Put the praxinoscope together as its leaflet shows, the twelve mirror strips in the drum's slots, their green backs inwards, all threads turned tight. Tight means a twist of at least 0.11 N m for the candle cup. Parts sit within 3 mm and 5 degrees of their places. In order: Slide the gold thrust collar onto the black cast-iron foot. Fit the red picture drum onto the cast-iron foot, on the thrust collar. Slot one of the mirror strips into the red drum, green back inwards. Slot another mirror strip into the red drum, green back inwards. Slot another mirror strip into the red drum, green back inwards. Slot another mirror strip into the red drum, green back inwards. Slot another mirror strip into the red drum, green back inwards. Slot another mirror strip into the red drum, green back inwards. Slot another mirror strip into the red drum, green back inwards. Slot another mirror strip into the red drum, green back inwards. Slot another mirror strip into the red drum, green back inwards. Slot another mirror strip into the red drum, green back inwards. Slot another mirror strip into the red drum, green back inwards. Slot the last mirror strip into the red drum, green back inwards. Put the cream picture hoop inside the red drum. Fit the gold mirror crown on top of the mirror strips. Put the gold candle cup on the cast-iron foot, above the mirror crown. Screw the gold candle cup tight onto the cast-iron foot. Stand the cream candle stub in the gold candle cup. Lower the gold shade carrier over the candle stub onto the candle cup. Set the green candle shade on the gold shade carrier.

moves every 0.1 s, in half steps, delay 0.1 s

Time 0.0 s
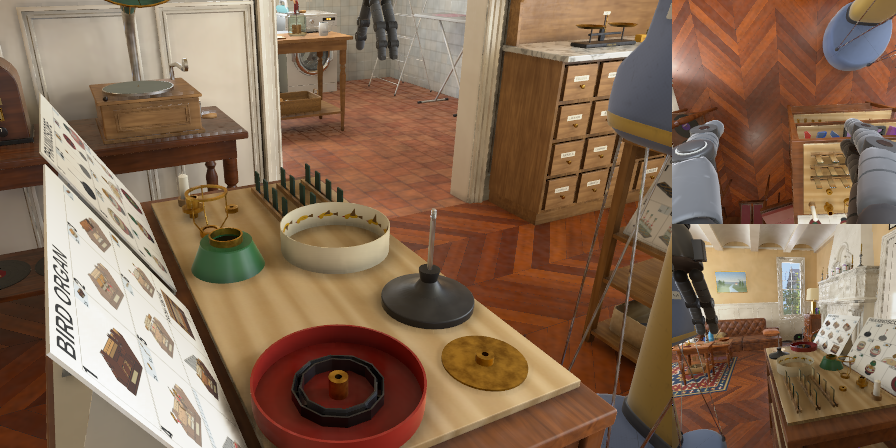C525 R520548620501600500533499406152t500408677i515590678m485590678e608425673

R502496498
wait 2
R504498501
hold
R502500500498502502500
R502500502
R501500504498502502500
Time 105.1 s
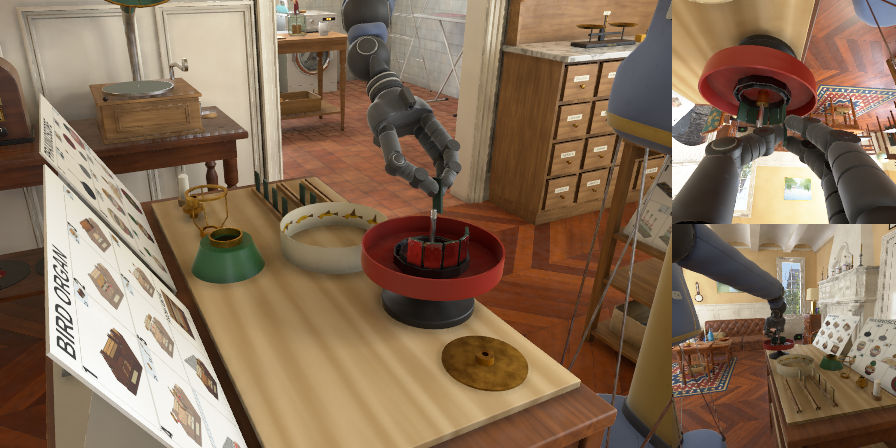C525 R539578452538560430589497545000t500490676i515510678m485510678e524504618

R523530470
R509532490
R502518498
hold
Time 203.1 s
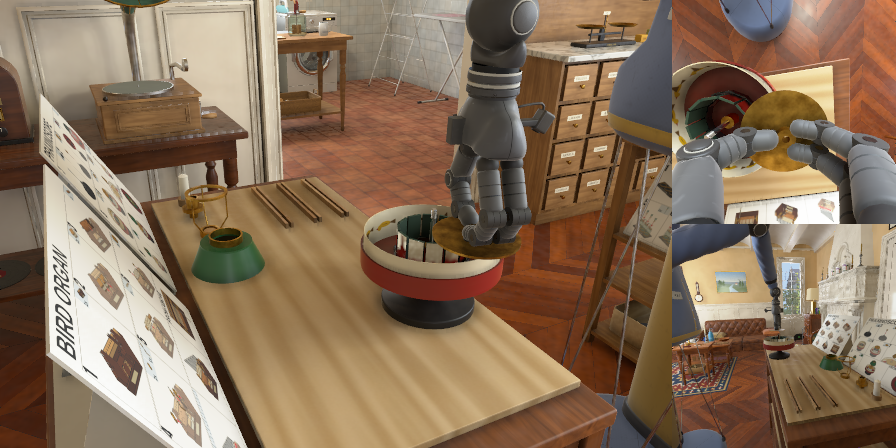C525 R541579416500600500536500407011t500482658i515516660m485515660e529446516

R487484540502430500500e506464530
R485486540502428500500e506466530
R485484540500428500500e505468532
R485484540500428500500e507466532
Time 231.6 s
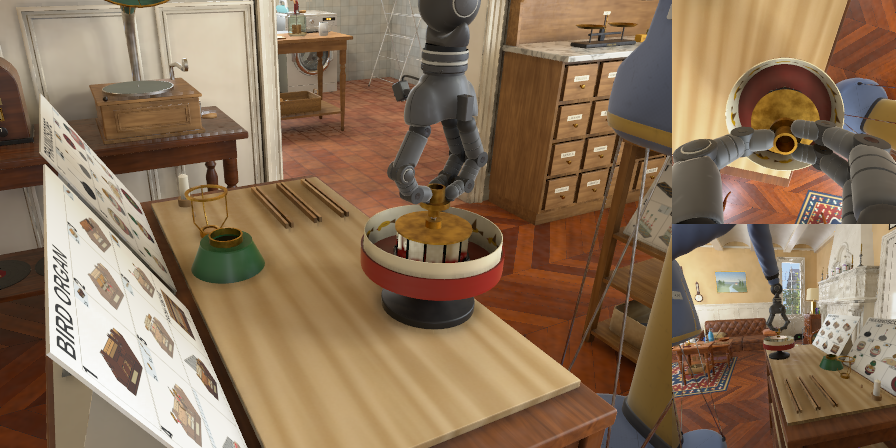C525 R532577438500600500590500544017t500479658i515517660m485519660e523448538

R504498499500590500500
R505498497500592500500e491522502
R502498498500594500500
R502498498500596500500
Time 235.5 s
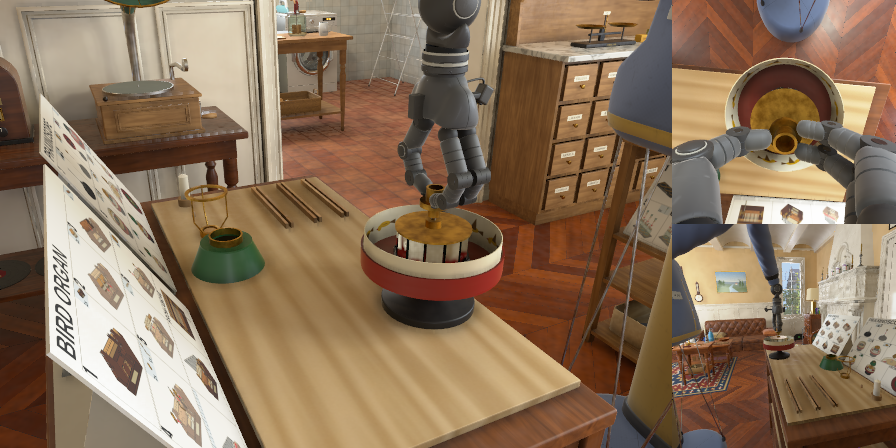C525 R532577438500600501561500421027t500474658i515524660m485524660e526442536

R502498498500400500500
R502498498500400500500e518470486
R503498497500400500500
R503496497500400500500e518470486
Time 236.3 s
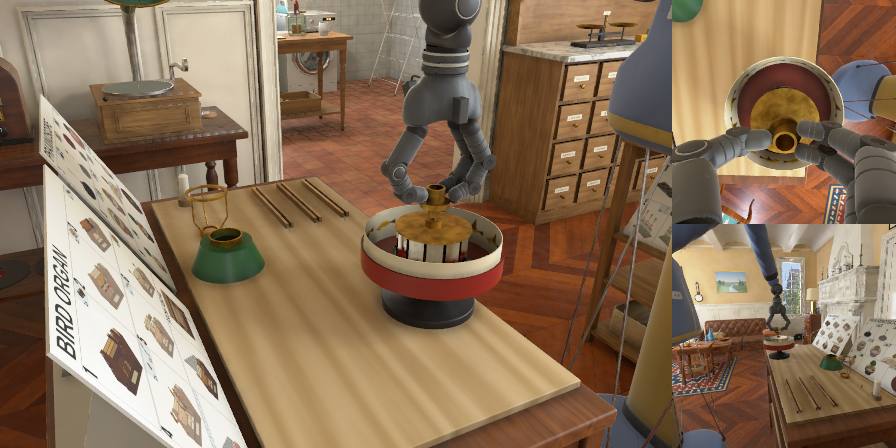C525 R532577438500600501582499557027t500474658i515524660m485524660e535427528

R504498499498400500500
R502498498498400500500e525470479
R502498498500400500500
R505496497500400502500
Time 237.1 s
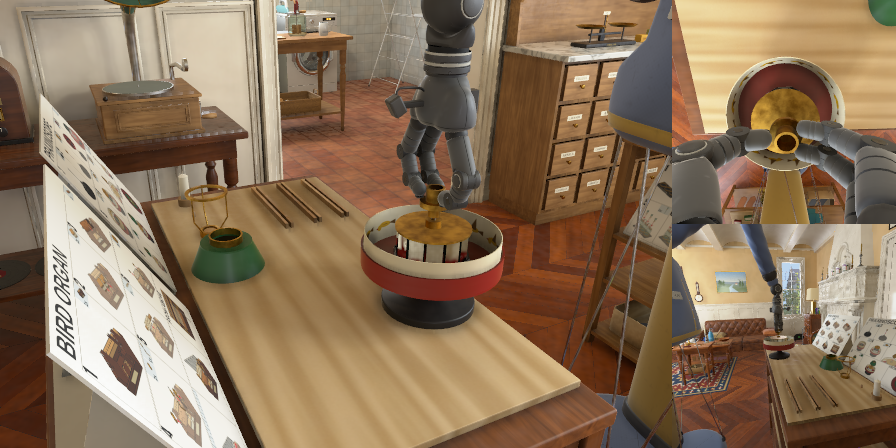C525 R533577438500600501440499580027t500474658i515524660m485524660e548414518

R504496499500398500500
R504498501500396500500e533478471
R502498500500398500500
R502498498500406500500e495506503
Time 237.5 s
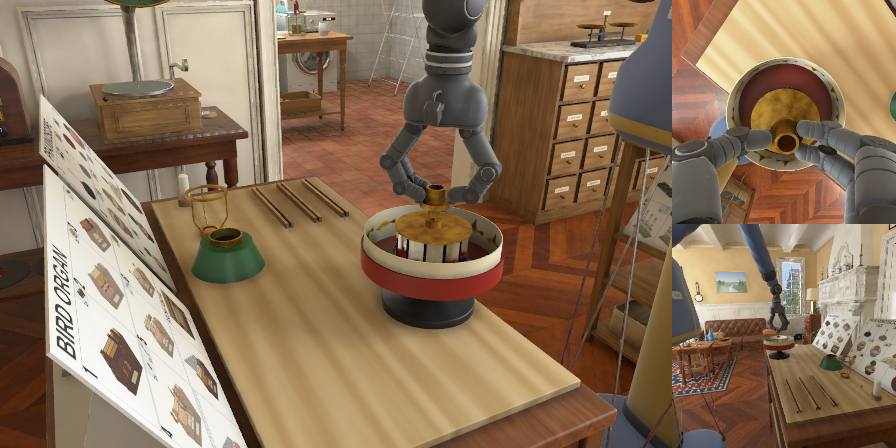C525 R533577438500600501403499525027t500474658i515524660m485524660e556408511

R502496498498418500500e458530533
R500498502498452500500e460528530
R500498500500484500500
hold
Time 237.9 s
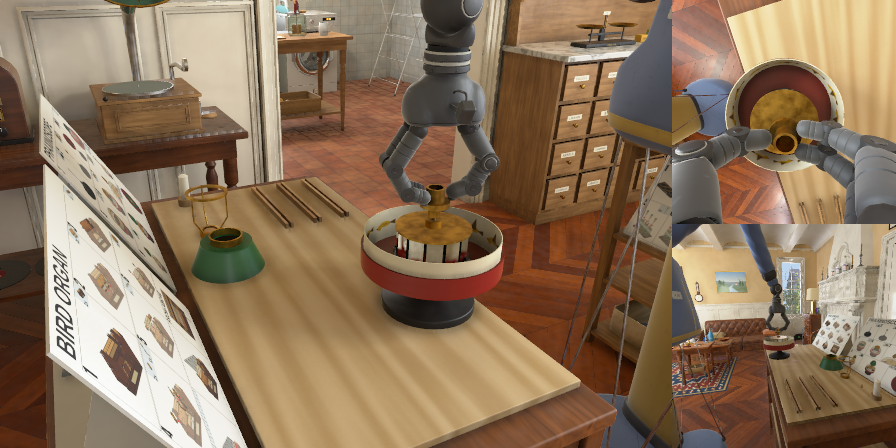C525 R532577438500600500401500486027t500474658i515524660m485524660e551411516

hold
hold
hold
Rt500506501i500495500m500495500
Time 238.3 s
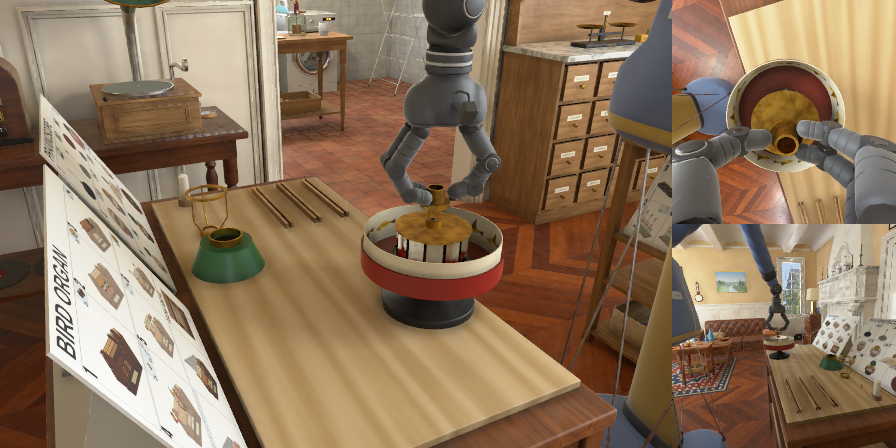C525 R533577438500600500401500487027t500474658i515524660m485524660e551411516

hold
Rt500505500i500495500m500495500
Rt500498500i500495500m500495500
Ri500495500m500500499
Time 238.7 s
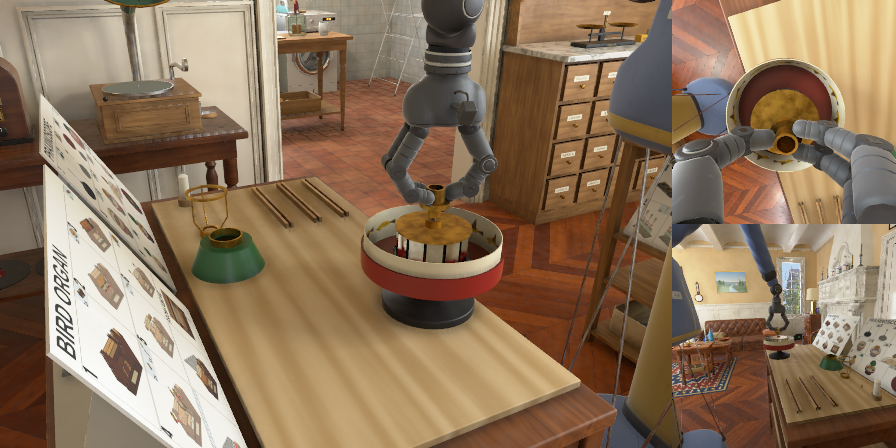C525 R533577438500600500401500487019t500478659i515518660m485520661e551411516

Ri500495500m500500499
Rt500502499i500499499m500498499
Rt500505498i500498498m500495499
Rt500505498
Rt500505498i500497498m500495498
R504498499500518500500i500496498m500494498e468528522
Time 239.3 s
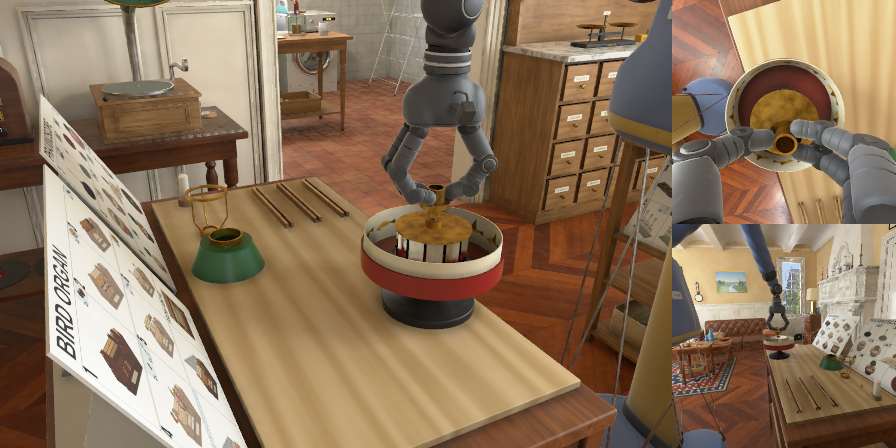C525 R533577438500600500401500487017t500478658i515517660m485520660e551411516

R504498499500550500500t500505497m500493497e428566554
R502498500500578500500t500506497i500495497m500492496e408592570
R502498500500594500500t500505497e424584555
R504498501500602500500
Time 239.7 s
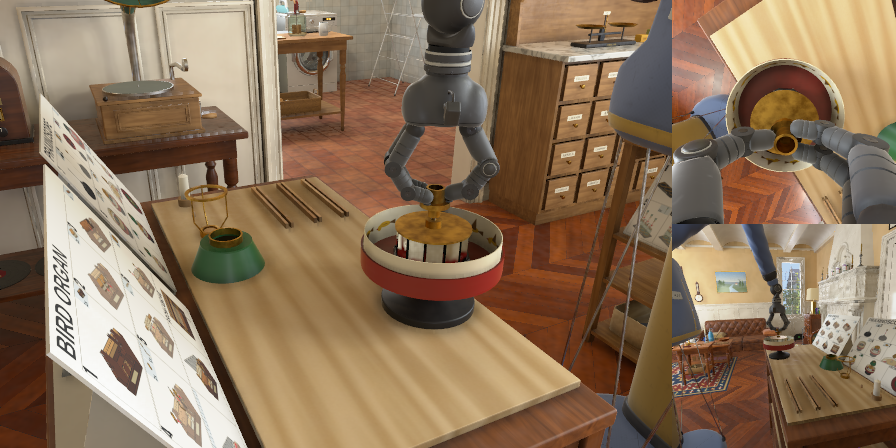C525 R533577438500600500404500528016t500479658i515516660m485520660e536426528

R504496499500602500500
R504496499500602500500
R504498499500602500500e476540515
R504498501500602500500
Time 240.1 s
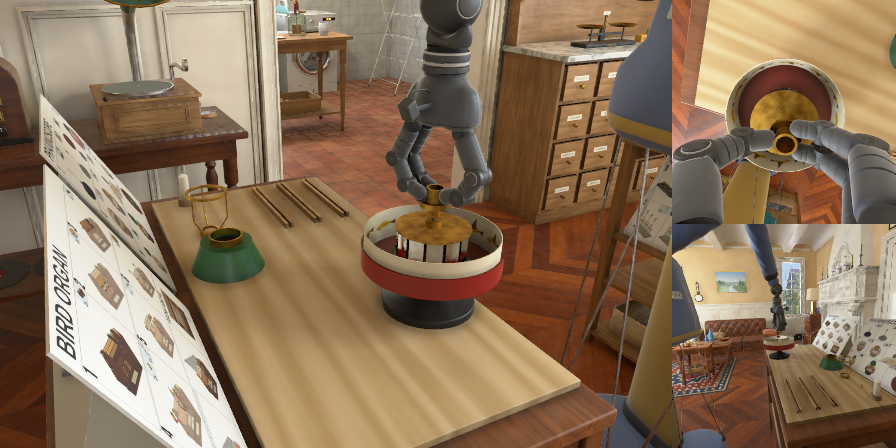C525 R532577438500600500450500586016t500479658i515516660m485519660e530434532

R506496499500602500500
R506496499500602500500e479538512
R504498499500602500500
R504496499500602500500
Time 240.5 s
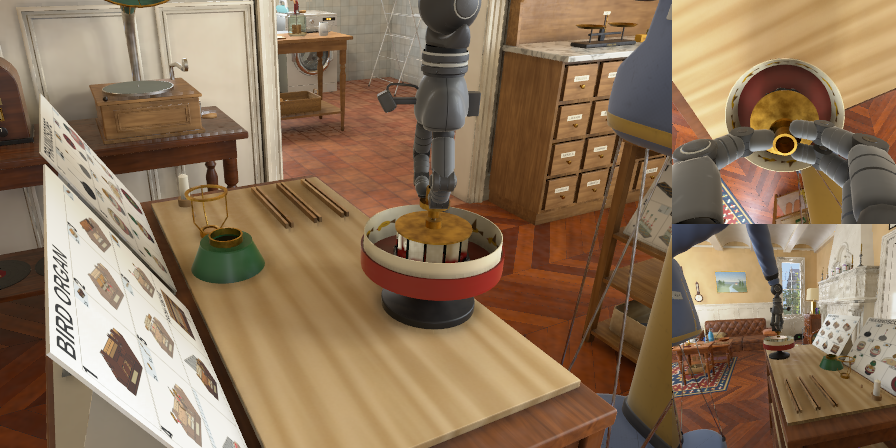C525 R532577438500600501532499595016t500479658i515516660m485519660e526442535

R504496499500602500500e483536511
R505496497500602500500
R505496497500600500500e491520504
R505496497500594500500e493514503
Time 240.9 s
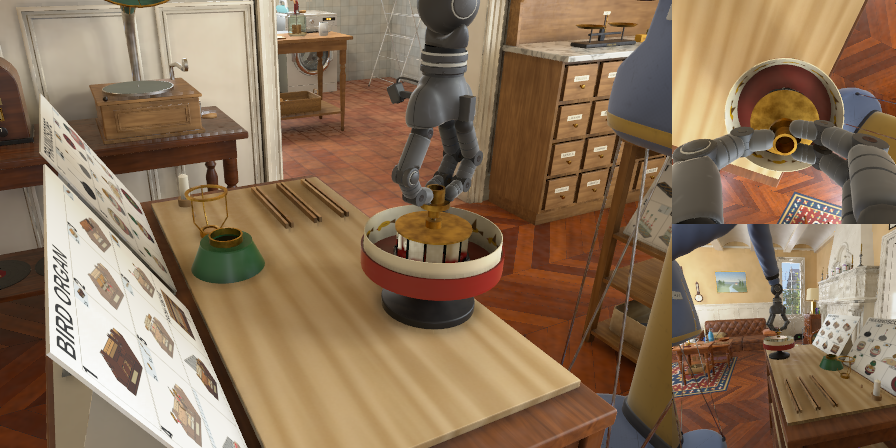C525 R532577438500600501583499555016t500479658i515516659m485519660e523448538

R505496497500590502500
R503496497500592502500e488528506
R503496497500596500500
R503496497500596500500
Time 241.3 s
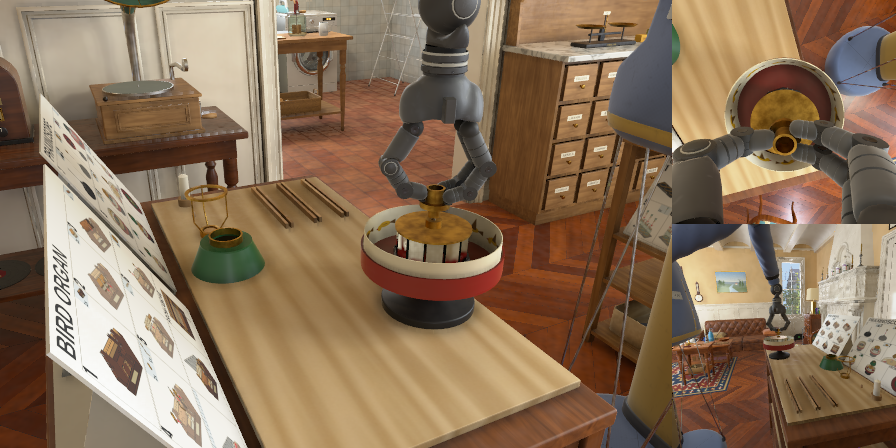C525 R532577439500600500599500489016t500479658i515516660m485519660e521453539

R503496497500596500500e491530504
R503498497500598500500
R501496496502598500500
R500496498502598500500i500497499m500492496e491526502
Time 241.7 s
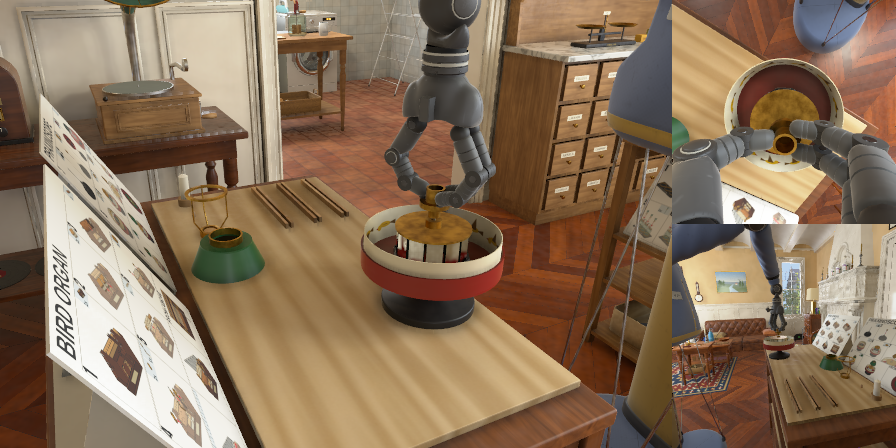C525 R533577439500600500567500426016t500479658i515516659m485519660e519459541

R500496498500596502500
R500498498500596502500
R500498498500598500500e493526503
R500498498500598500500
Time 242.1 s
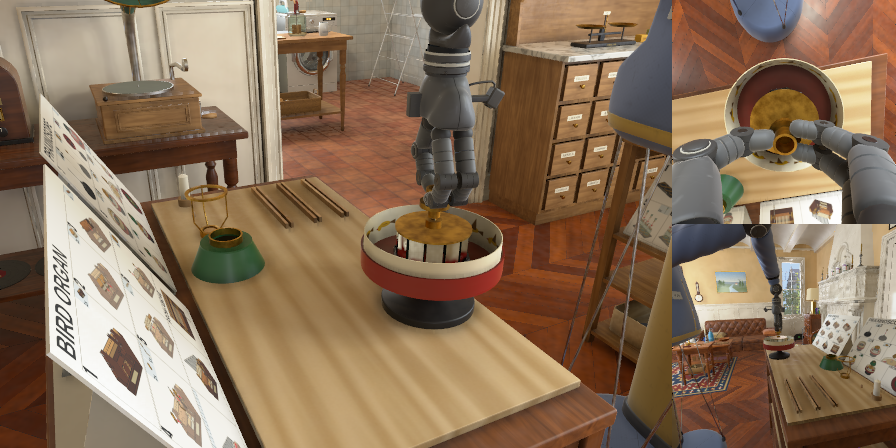C525 R533577438500600500502500400016t500479658i515516660m485519660e517464542

R500498500502596500500e498506498
R500498500502590500500e512458491
R500498500500572500500e519436488
R500496500500540500500
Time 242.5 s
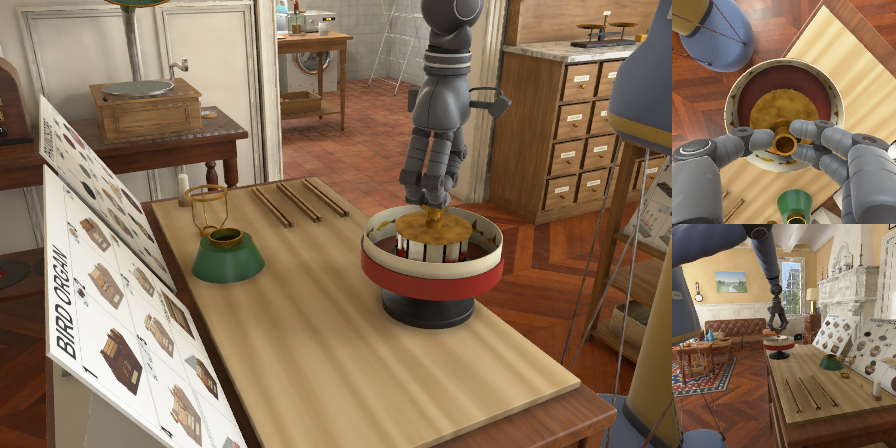C525 R533578438500600501438500421016t500478658i515516659m485519660e519458540

Re504488499
Rt500505498
hold
Rt500503498i500498499m500495497
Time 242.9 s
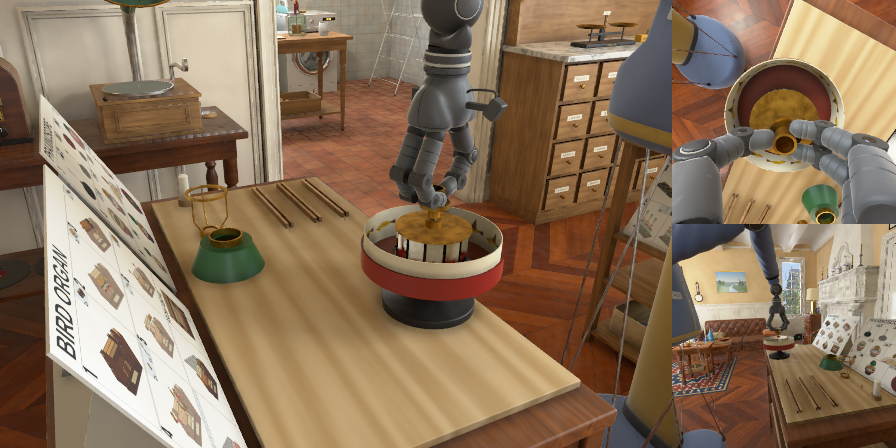C525 R533577438500600500430500428017t500478658i515516660m485519660e520456540

Rt500501500i500499500m500499500
Rt500499500i500501500m500501500
Rt500497500i500503500m500503500
Rt500496500i500504500m500504500
Rt500496500i500504500m500504500
Rt500499500i500503500
hold
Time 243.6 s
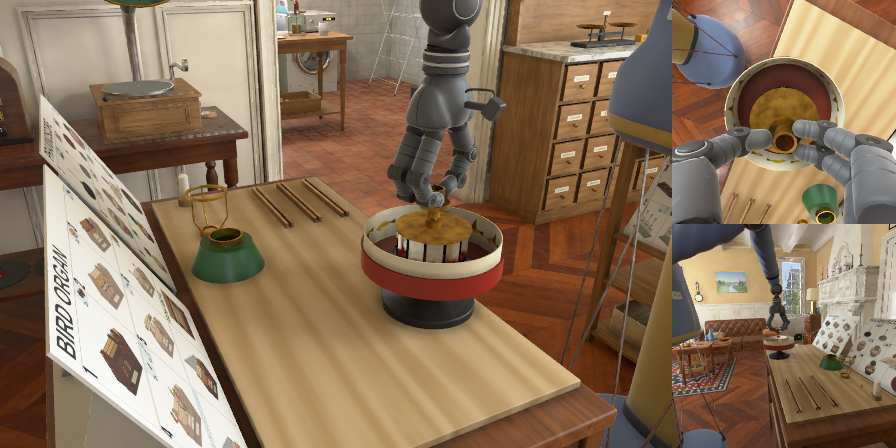C525 R533577438500600501430500428025t500474658i515520660m485523660e520456540

Ri500503500
Ri500503500
R504498499500486500500
R502498498500454500500
R502498498500426500500e507480495
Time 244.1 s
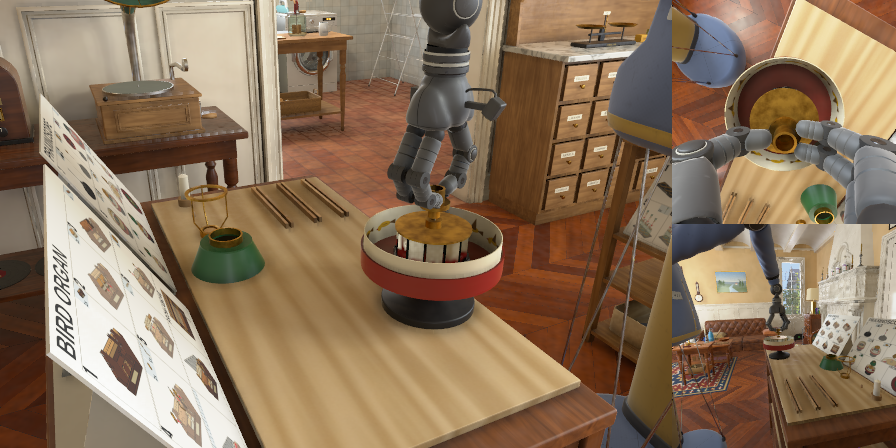C525 R533577438500600501437500423027t500474658i515524660m485524660e520455539

R502498498500412500500
R502498500500406500500
R502498500500404500500e510474492
R502496498500404500500
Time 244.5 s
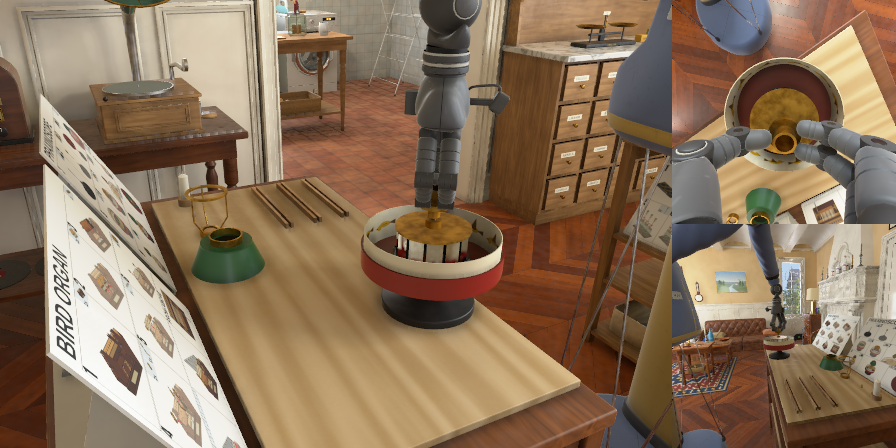C525 R532578438500600501498501400027t500474658i515524660m485524660e522449538

R503496497500402500500e515468489
R502498498500402500500
R502498498500400502500
R502498498500400500500e515470487
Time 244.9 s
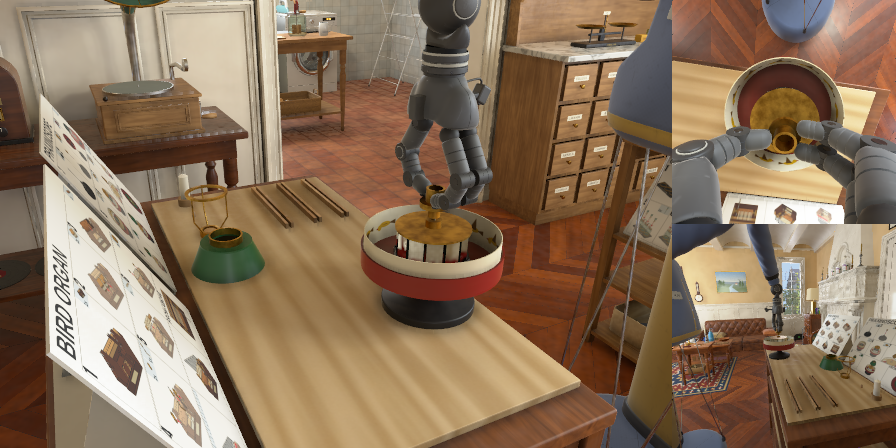C525 R532577438500600501566500425027t500474658i515524660m485524660e526442536

R502498498500400500500
R503496497500400500500e518470486
R502498498500400500500
R502496498500400500500e520470484
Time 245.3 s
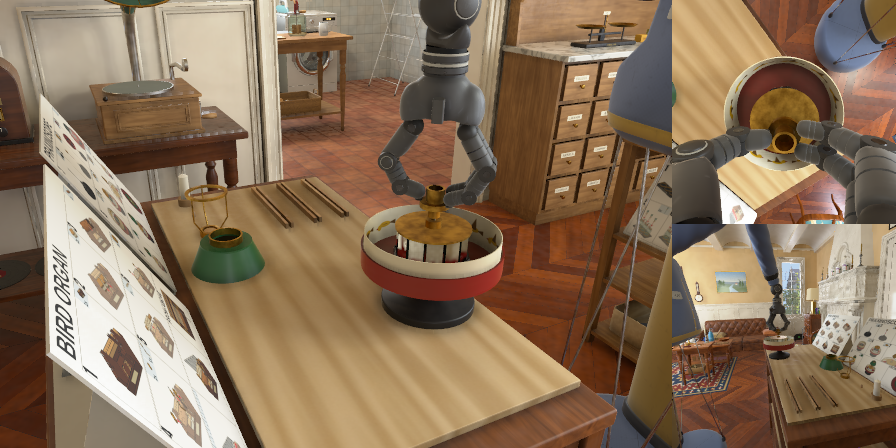C525 R532578438500600501600500491027t500474658i515524660m485524660e530435532

R502498498500400500500
R503496497500400502500e523470481
R505498497500400500500
R505496497500400500500e523470479
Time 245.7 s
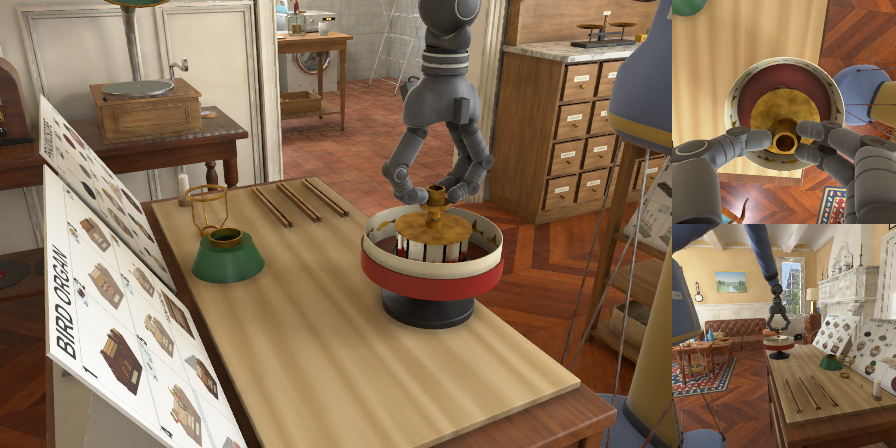C525 R532577438500600501579500561027t500474658i515524660m485524660e535427528

R502498498500400500500
R502498498500400500500e526470477
R504498499500400500500
R504496499498400500500e528472478
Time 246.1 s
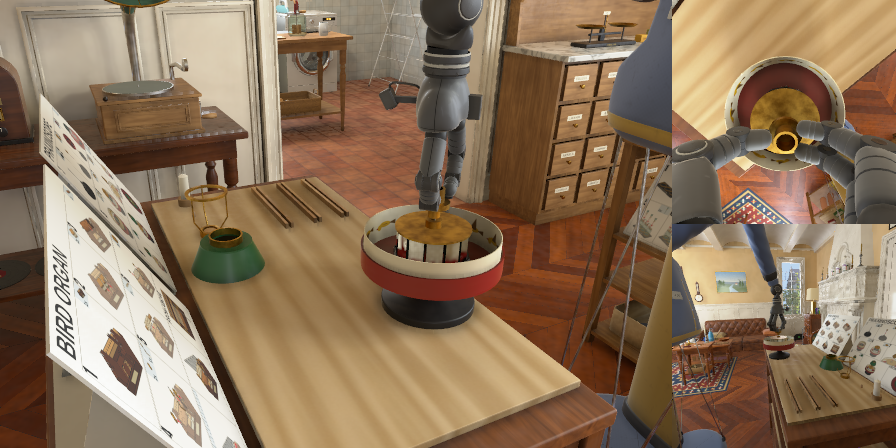C525 R532578438500600501515499599027t500474658i515524660m485524660e541420523

R504498499498398500500
R504496501500398500500
R504498501500400500500e531476470
R502498498500400500500
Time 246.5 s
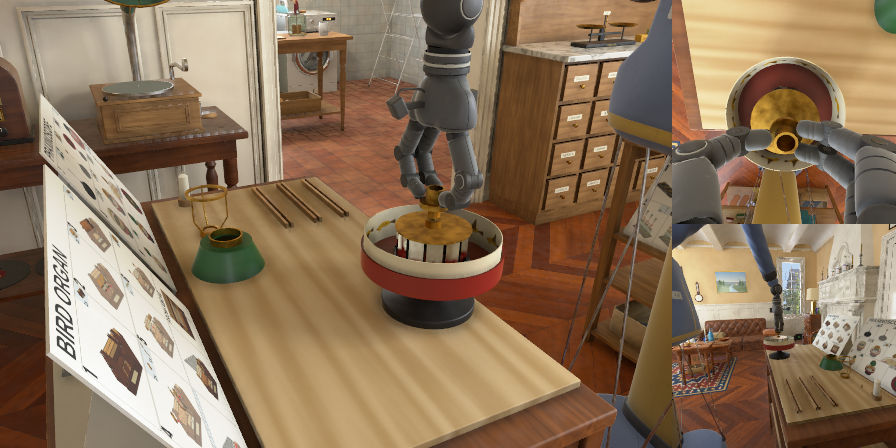C525 R533577438500600501443499582027t500474658i515524660m485524660e549413517

R504498499500400500500
R504496499500400500500
R502496500500406500500e506498493
R502498500500414500500e468524525
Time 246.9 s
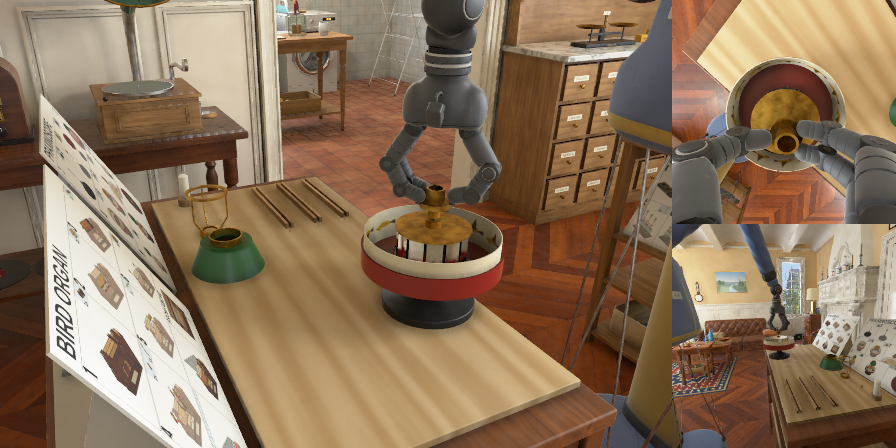C525 R533577438500600501401500513027t500474658i515524660m485524660e554409513

R500498500500442500500e460530530
R500498500500476500500
hold
R507498497500500500500
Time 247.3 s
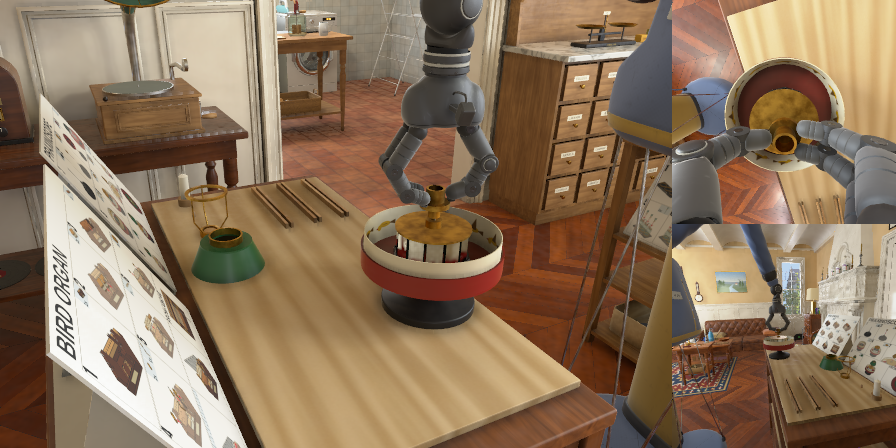C525 R532577438500600501401500486027t500474658i515524660m485524660e550412517

Rt500502500i500498500m500498500
Rt500506500i500495500m500495500
Rm500495500
Ri500495500m500495500
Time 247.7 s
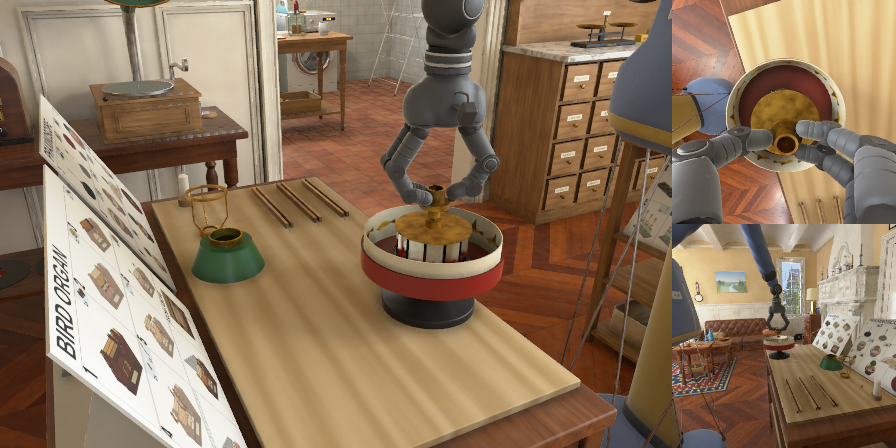C525 R533577438500600500401500486021t500478658i515521660m485521660e549413517

Rt500498500i500495500m500499500
Ri500495500
Rt500501499i500499499m500498499
Rt500505498i500498498m500495498
Ri500497498
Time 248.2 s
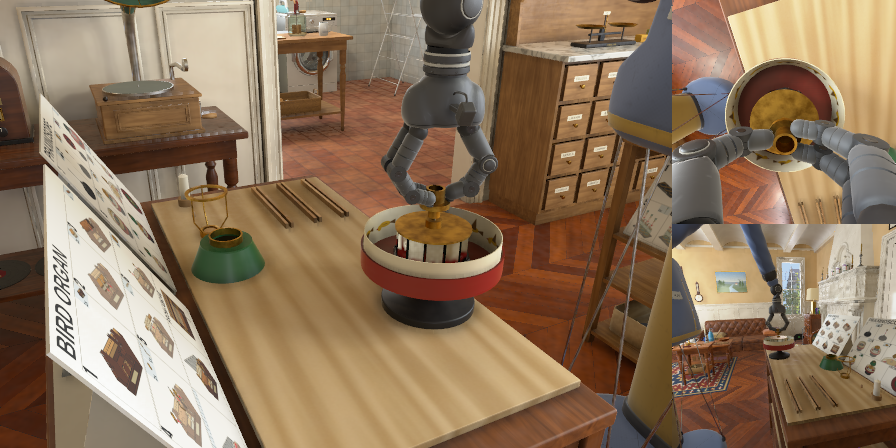C525 R533577438500600501401500486017t500478658i515517660m485519660e549413517

R504498499500524500500t500505498i500496498m500494498e461534526
R504498499500558500500e426570555
R502498500500584500500t500505498i500495498m500493497e431572552
R502498498500596500500m500492496
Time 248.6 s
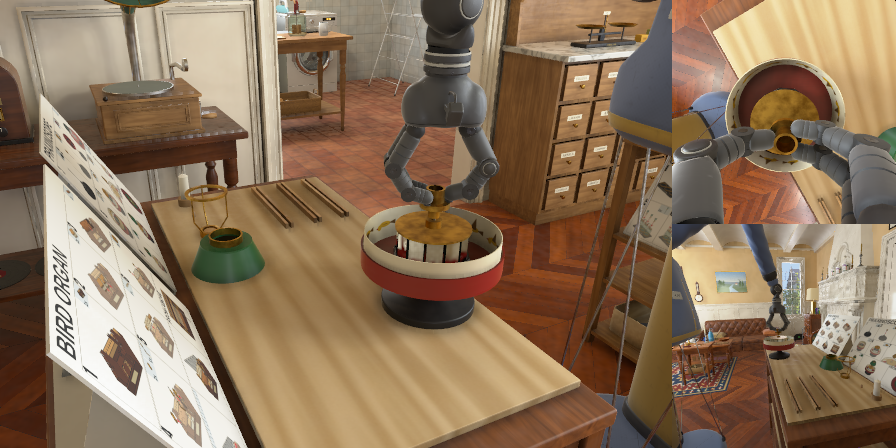C525 R533577438500600500403500523016t500479658i515517660m485519661e539422525

R504498499500602500500t500507497i500495498
R504498499500602500500
R504498499500602500500e474538515
R504498499500602500500
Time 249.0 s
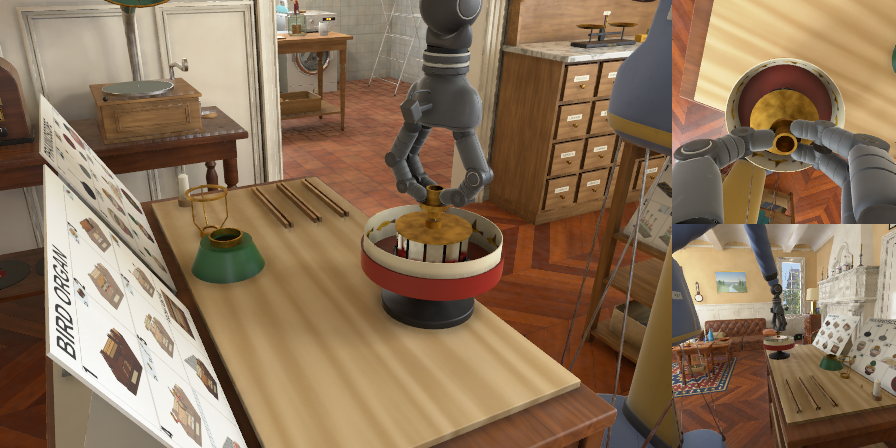C525 R532577438500600500453500588016t500479658i515517660m485519661e533430530

R504498499500602500500
R504498499500600500500
R504498499500600500500e479536512
R504498499500602500500
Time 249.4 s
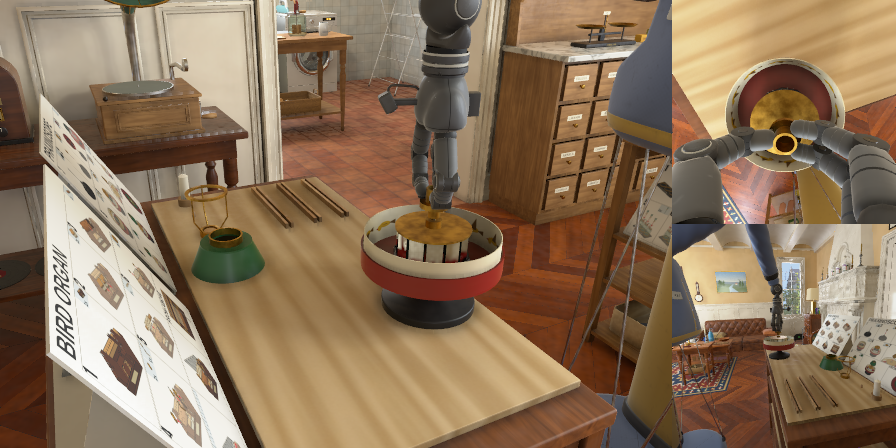C525 R532577438500600500517500599016t500479659i515517660m485519661e528438534

R504498499500602500500
R504498499500602500500e481538512
R504498499500602500500
R504498499500598500500
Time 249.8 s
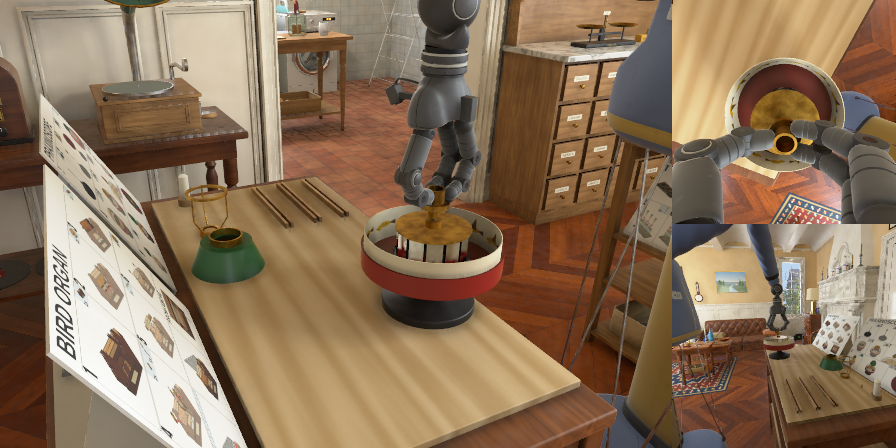C525 R532578438500600501580500559016t500479659i515516660m485519661e524445537

R505498497500592500500e486528507
R505498497500590500500e496510501
R503498497500592502500
R503498497500596502500e488528506
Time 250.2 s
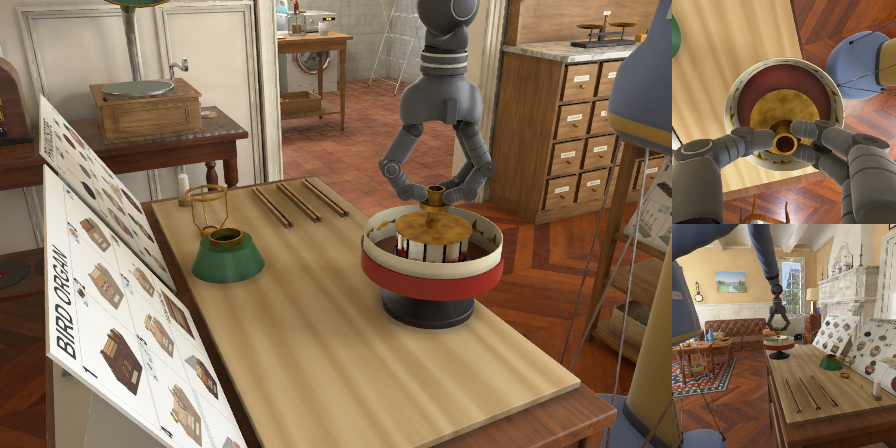C525 R532578438500600500600500495016t500479658i515516660m485519660e522449538

R502498498500598500500
R502498498500596500500
R502498498500596500500e491530504
R502498498502598500500
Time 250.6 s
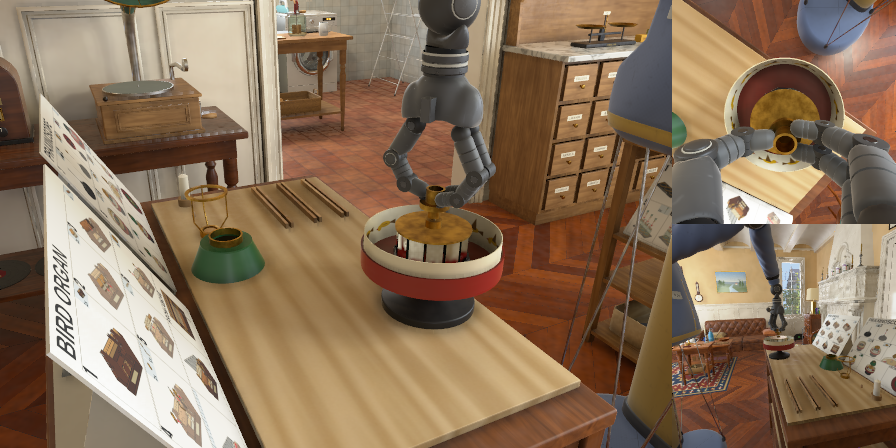C525 R532578439500600500571500430016t500479658i515517660m485519661e520455540

R502498498502598500500
R502498498500596500500e491528504
R502498498500596502500
R500498498502596502500
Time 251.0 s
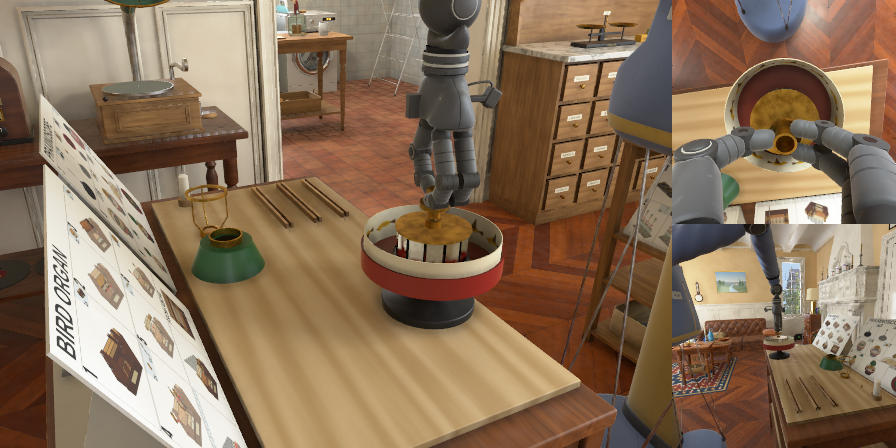C525 R533578438500600500506500400016t500479658i515517660m485519661e518461541

R500498498500596500500e491532502
R500498498500594500500e500498500
R502498498500588500500e517446489
R502498498500564500500e522436486
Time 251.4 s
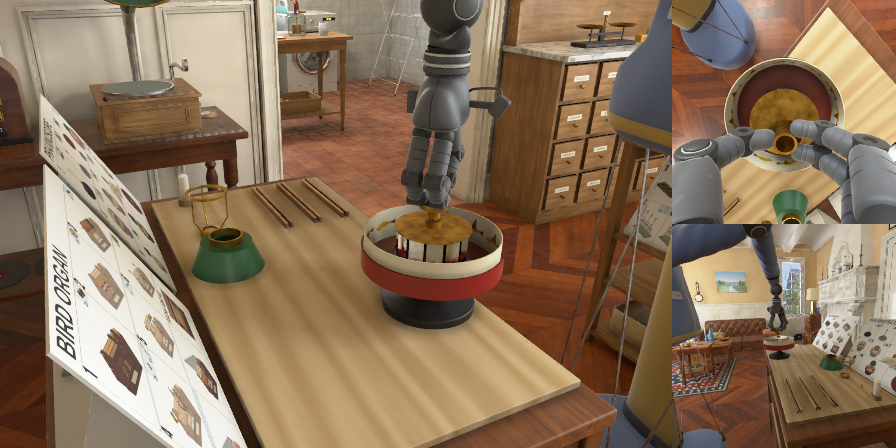C525 R533578438500600500436500423016t500479658i515516660m485519660e519459540

R502496500500530500500
R500496500500508500500
hold
hold
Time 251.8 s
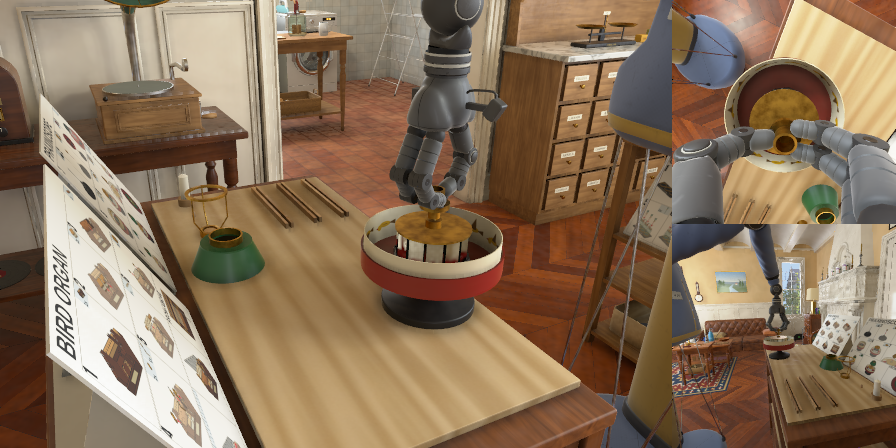C525 R533578438500600500430500428017t500478659i515517660m485519661e520455539

Rt500503498i500498499m500496498
Rt500501500i500499500m500499500
Rt500498500i500502500m500502500
Rt500497500i500503500m500503500
Rt500496500i500504500m500504500
Rt500496500i500504500m500504500
Rt500498500m500503500
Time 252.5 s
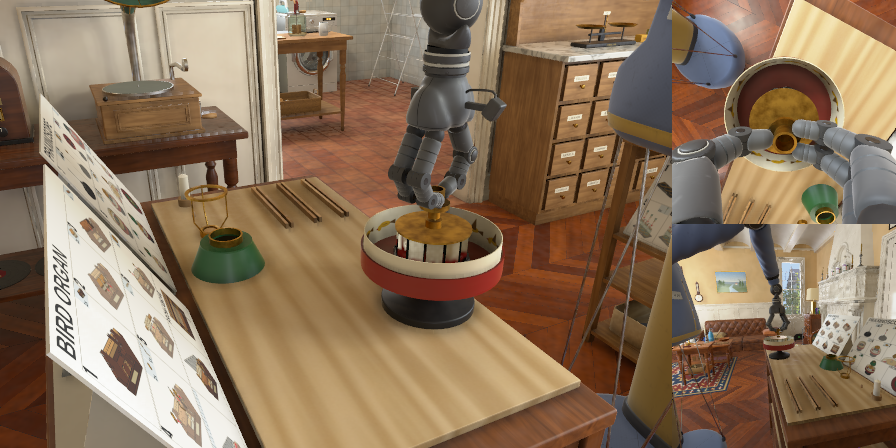C525 R533578438500600500430500428023t500475659i515520660m485522661e520455540

R504498499i500504500
Rt500501500
hold
R502498498500482500500
R502498498500448500500e506486493
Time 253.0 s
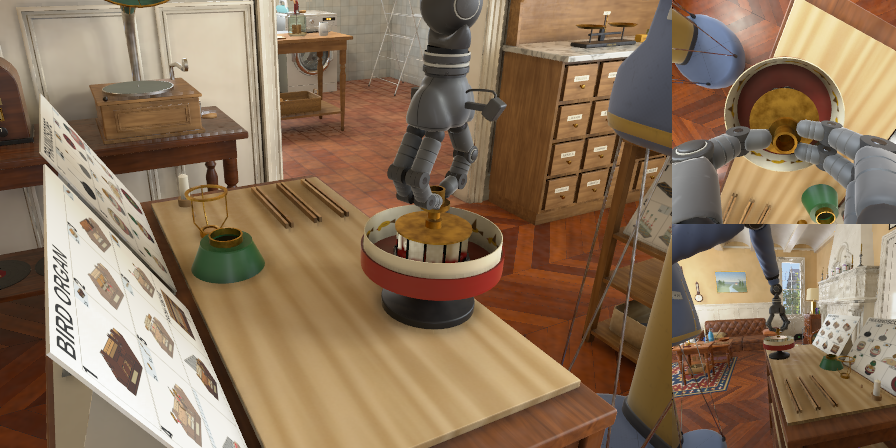C525 R533578438500600500432500427027t500474659i515524660m485524661e520454540

R502498498500422500500
R502496498500410500500e512470491
R502498500500406500500
R502496498500404500500
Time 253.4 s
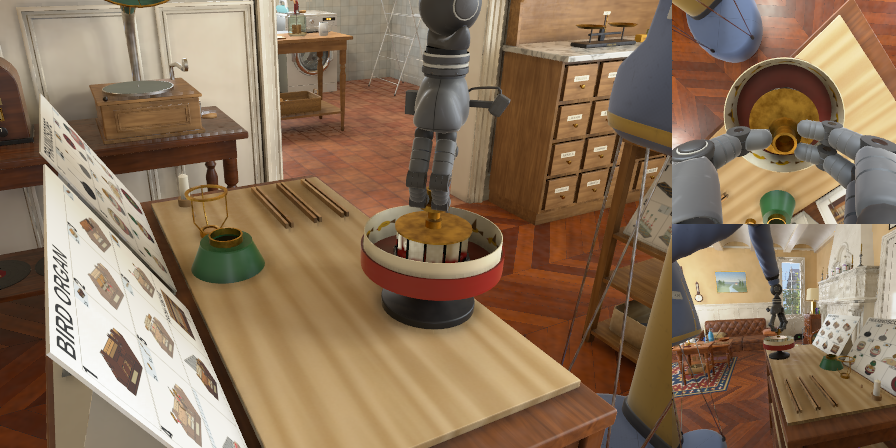C525 R532578438500600500492500400027t500474659i515524660m485524661e523448538

R502498498500402500500e513474489
R502498498500402500500
R502498498500402502500e515472487
R502496498500400502500
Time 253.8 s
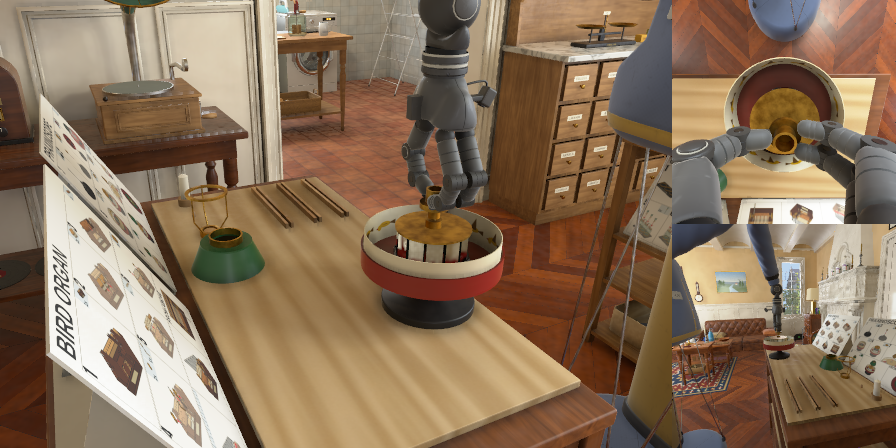C525 R532578438500600501554500416027t500474659i515524660m485524661e526441535

R503496497500398500500e518470484
R503498497500400500500
R500498498500400500500e518470484
R502496498500400500500
